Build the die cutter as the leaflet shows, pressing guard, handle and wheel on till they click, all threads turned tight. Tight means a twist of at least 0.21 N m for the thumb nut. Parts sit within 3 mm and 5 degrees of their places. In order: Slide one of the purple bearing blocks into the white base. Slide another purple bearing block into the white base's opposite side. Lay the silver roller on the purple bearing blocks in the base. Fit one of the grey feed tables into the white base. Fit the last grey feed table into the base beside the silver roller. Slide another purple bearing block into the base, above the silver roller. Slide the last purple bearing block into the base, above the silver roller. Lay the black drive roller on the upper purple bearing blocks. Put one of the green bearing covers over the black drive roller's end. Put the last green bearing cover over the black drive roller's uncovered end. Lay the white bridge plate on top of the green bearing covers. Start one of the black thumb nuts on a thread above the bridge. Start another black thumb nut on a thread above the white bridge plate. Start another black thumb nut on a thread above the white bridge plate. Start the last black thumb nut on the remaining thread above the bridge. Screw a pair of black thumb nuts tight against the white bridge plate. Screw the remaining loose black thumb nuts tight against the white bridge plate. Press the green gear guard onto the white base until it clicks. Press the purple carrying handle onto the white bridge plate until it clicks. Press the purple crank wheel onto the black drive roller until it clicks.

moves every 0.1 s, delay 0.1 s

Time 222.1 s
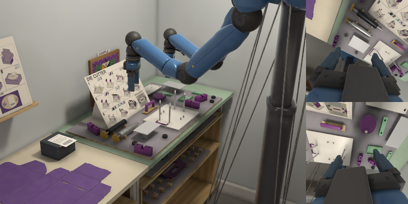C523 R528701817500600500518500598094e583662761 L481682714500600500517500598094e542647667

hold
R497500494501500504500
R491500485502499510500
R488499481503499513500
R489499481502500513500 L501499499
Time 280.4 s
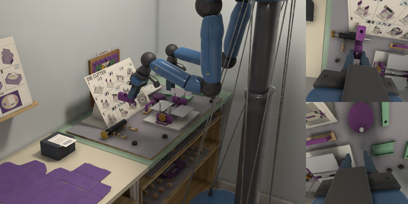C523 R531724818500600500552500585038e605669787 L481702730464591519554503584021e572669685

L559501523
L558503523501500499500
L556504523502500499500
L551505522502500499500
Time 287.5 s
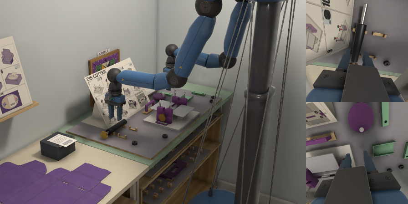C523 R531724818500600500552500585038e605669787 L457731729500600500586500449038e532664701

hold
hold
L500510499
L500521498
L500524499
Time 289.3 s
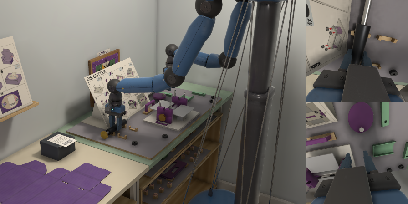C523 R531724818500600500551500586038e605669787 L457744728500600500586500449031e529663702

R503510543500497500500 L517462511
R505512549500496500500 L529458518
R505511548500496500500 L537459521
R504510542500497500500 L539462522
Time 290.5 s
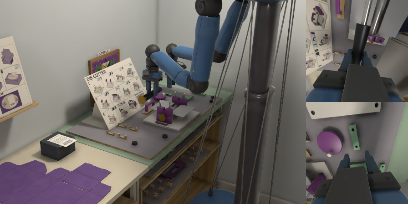C523 R533732851500600500544500590046e595665801 L506707754500600500586500449031e556669696

L548503529
L545511527
L535520521
L523526515
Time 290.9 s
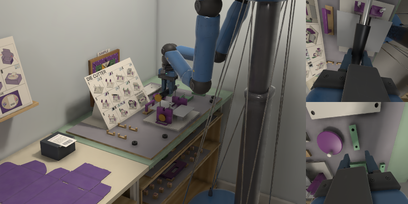C523 R533733851500600500544500590046e595665801 L526711766500600499586500449031e559670695

L511525508
L503520504
L501510502
hold
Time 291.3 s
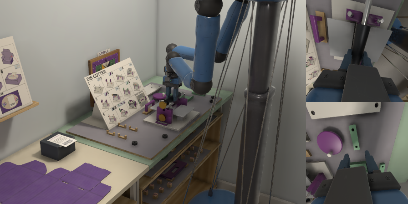C523 R533732851500600500544500590046e595665801 L531722769500600500586500449031e560670695

L500498500
hold
hold
L501499500
L501500499
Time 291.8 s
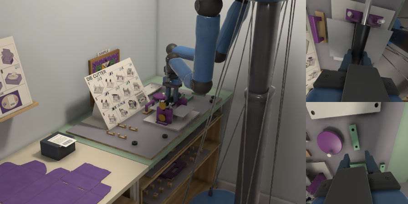C523 R533732851500600500544500590046e595665801 L531722769500600500586500449031e560670695

L500502499
L500502500
L500502500
L501502500
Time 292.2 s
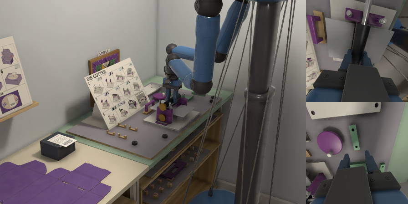C523 R533733851500600500544500590046e595665801 L531724769500600500586500449031e560670694

L501503500
L500503500
L500502500
L500502500
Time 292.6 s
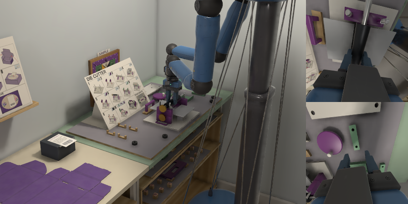C523 R533733851500600500544500590046e595665801 L531726769500600500586500449031e560670694

L501503499
L501505499500500500515
L500504500
L500502500
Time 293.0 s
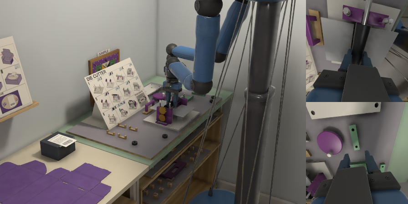C523 R533733851500600500544500590046e595665801 L531729769500600500586500449031e560670694

L500501500
hold
hold
hold
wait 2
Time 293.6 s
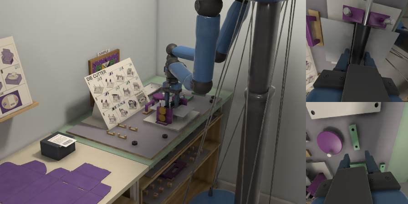C523 R533732851500600500544500590046e595665801 L531729769500600500586500449046e560670694

hold
hold
L501499499
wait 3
R500507500
R499515500
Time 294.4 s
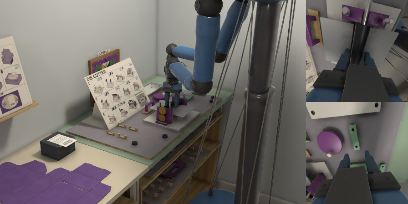C523 R533732851500600500544500590046e595665801 L531729769500600500586500449046e560670694

R499520500
R500522500
R500521500
R500518500500500500460
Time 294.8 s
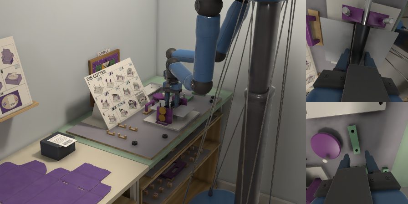C523 R533741851500600500544500590046e594664802 L531729769500600500586500449046e560670694

R500514499500500500460
R500511499500500500460
R500506500500500501460
R500501500500500501472
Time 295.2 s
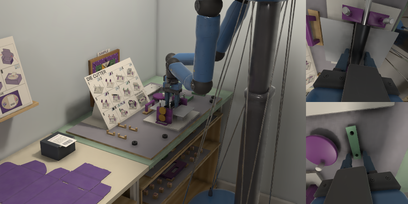C523 R533748851500600500544500590028e592663803 L531729769500600500586500449046e560670694

hold
hold
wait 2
R501485497501500500500 L500486500
R503469492501500502500 L500471497500498500500
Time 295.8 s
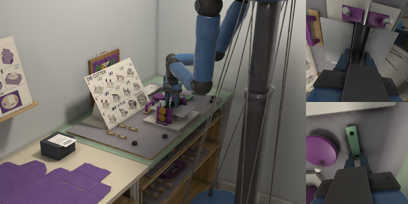C523 R533748851500600500544501590021e592664803 L531729769500600500586500449046e560670694

R507461480502500504500 L499465487500491500500
R510459467502499506500 L497466474499484500500
R512460457502499507500 L495474460499482500500
R513461453502499507500 L492486450499483500500
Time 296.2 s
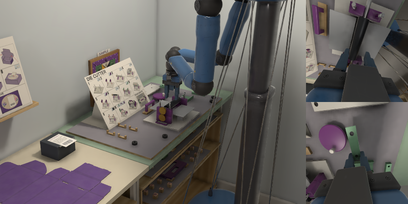C523 R535733843494600503543500590021e603668793 L530715763500600500592500460046e562670691

R513464450501498507500 L490502448499484500500
R512469447501498507500 L489515451499486500500
R512475445500498506500 L489521459500488501500
R512479443499499504500 L491522468500489501500
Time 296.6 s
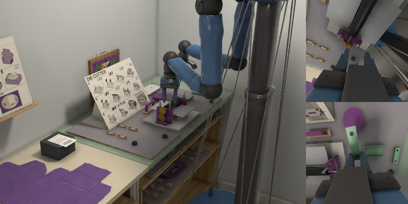C523 R541717821483598506541502591021e621670781 L526715741501600499599499483046e571668677

R513484441498501501500 L493520477500491500500
R514489441498503497500 L494516483500493500500
R514494448496505491500 L496509490
R513500459495507487500 L498503497500499501500
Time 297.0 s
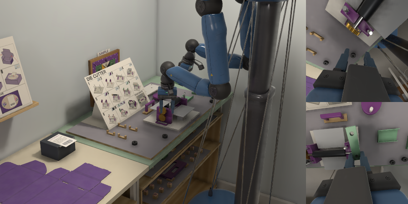C523 R547709796481598505542503591021e635668779 L523723730501600500600499497046e578667674

R508507475495507488500
R504511490497505491500
R502508497498502495500
R501503499
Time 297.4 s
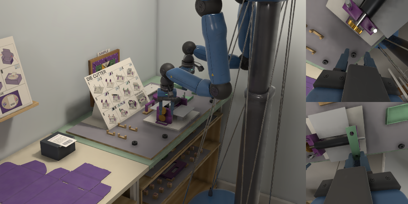C523 R550712784498600500551501586021e630669782 L522724729500600500600500498046e579667673

hold
hold
hold
R499501500
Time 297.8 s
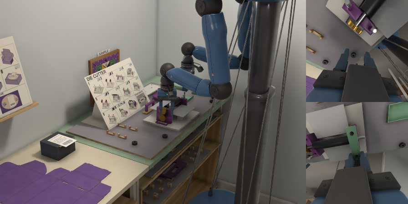C523 R551713784499600499551501586021e630669782 L522724729500600500600500498046e579667673

R499503500
R500504500501500500500
R501505500
R500505500
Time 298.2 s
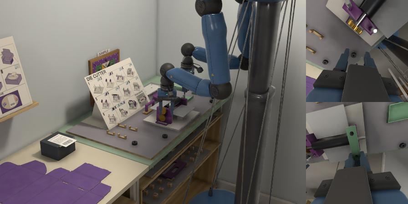C523 R550714784499600500551500586021e630669782 L522724729500600500600500498046e579667673

R500504500
R500504500
R500505500
R500505500
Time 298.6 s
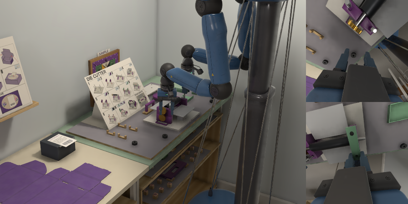C523 R551716784499600500551500586021e630669782 L522724729500600500600500498046e579667673

R500504500
R500504500
R500504500
R500505500
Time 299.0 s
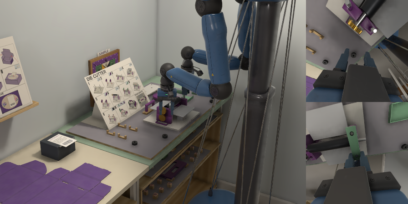C523 R550718784499600500551500586021e630669782 L522724729500600500600500498046e579667673

R500505500
hold
hold
hold
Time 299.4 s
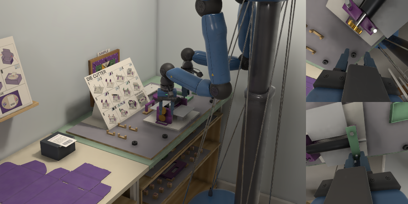C523 R550720784499600500551500586021e630669782 L522724729500600500600500498046e579667673

R501505500
R501510500500500500517
R500510501
R500508500
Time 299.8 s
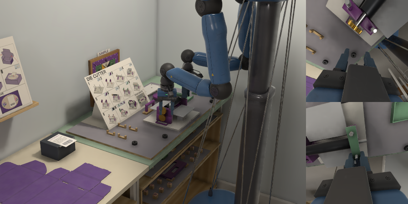C523 R551723784499600500551500586021e631669782 L522724729500600500600500498046e579667673

R500505500
hold
hold
hold
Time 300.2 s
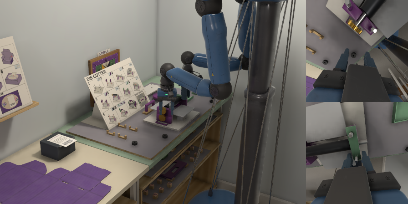C523 R551725784499600500551500586037e631669782 L522724729500600500600500498046e579667673

hold
hold
R500485501 L507500497507493501500
R501470504 L514500494514486503500
R505464515 L520499492519481505500
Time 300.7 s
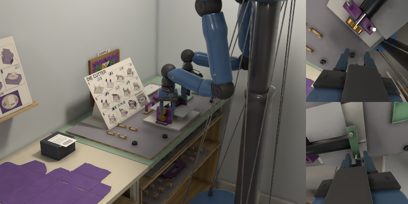C523 R550720785499600500551500586038e631669782 L524724729498600507600501505046e581666671

R509467529 L522498491522479506500
R512478543 L521498491521480506500
R513492552500499499508 L517497492518482505500
R512503556 L513497494515485504500
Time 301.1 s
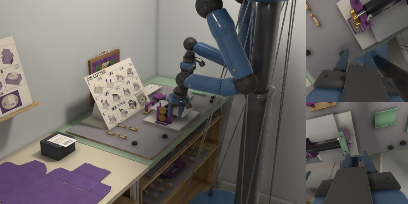C523 R555708799499600500551501586038e630669780 L533724725484593534593503535046e602654659

R512510557501499500500 L509498496511489503500
R512516555 L504500498506494501500
R512520553 L501500499
R511523553501499500500
